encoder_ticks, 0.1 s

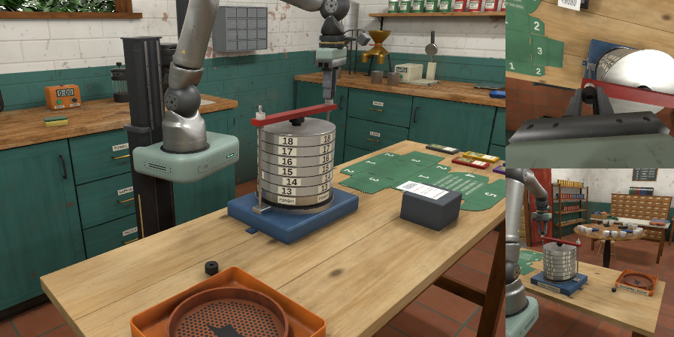R joints -3 14 7 96 -2 70 8, 514 73 322, 0 0 -100, 3 -100 0, 26. Torso joints 519. Base. Camera 961 -1010 512, -51 79 -34, 84 54 0
2018,2206,2131,3137,2030,2850,2143,26,519,0,0,2048

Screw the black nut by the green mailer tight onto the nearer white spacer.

1981,2207,2089,3134,2039,2854,2455,0,519,0,0,2048
